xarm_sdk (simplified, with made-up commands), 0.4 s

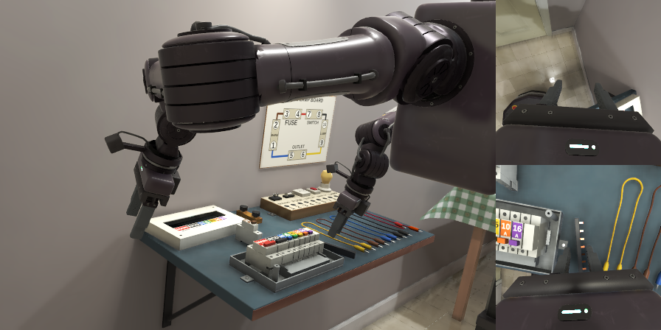R 375 -152 61, 29 7 -95, 27 -96 1, 30. L 446 405 157, 30 14 -94, 90 -36 23, 63. Base. Camera -228 791 458, 70 -68 -22, -67 -73 12
right.set_servo_cartesian([375.4, -152.4, 60.6, 179.7, -17.3, 15.5])
right.set_gripper_position(233)
left.set_servo_cartesian([446.4, 405.3, 157.0, 166.0, -13.8, 71.5])
left.set_gripper_position(487)
base.move(0.0, 0.0, 0.0)

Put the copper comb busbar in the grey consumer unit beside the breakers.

right.set_servo_cartesian([376.9, -151.9, 29.5, 180.1, -17.4, 14.9])
left.set_servo_cartesian([446.3, 405.3, 157.0, 166.0, -13.8, 71.5])
base.move(-0.1, 0.0, 0.0)
